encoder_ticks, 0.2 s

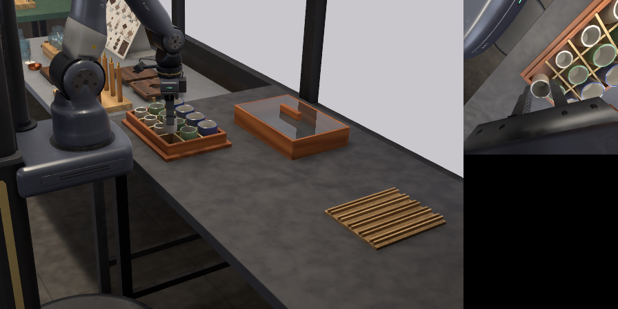R joints 0 18 127 -1 34 27, 310 1 110, 0 -1 -100, 45 89 -1, 37. Torso joints 566. Base. Camera -392 -1458 790, 47 76 -44, 86 -52 3
2044,2253,3498,2041,2440,2360,37,566,0,0,2048

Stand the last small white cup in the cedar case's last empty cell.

2038,2273,3500,2048,2418,2361,27,566,0,0,2048
